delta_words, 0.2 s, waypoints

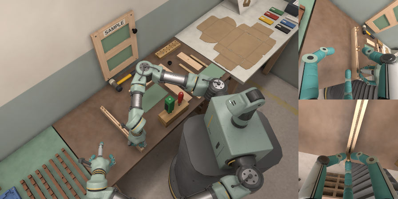R -97 1165 460, -3 100 -2, 90 4 43, 14, tips 0 -15 146, 13 8 146, -13 7 146. L -263 1064 373, -13 57 81, 7 -81 58, 78, tips 0 47 147, 41 -24 147, -40 -24 146. Base. Camera 1233, -3 84 54, 100 3 0

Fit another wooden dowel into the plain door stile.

R up 22 away 1 open 2t500499501i500500500m499500500 L right 0 close 1t500500500i500500500m500500500 B500500500
